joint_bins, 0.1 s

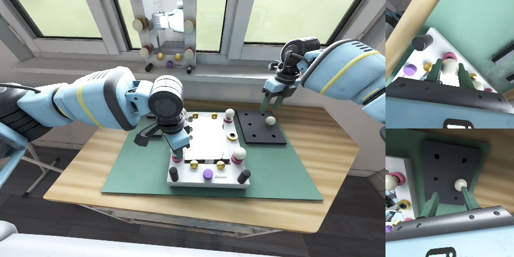R joints 124 30 -85 57 -93 96 4, 666 -284 123, 0 -1 -100, 39 -92 1, 55. L joints 122 27 -88 111 90 -92 27, 450 75 93, 0 0 -100, 84 54 0, 38. Torso joints 320. Base. Camera 220 5 459, 67 5 -74, 7 -100 0

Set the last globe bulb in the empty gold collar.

126 131 127 125 127 126 113 126 127 128 129 128 127 127 88 82 128 128 128 128
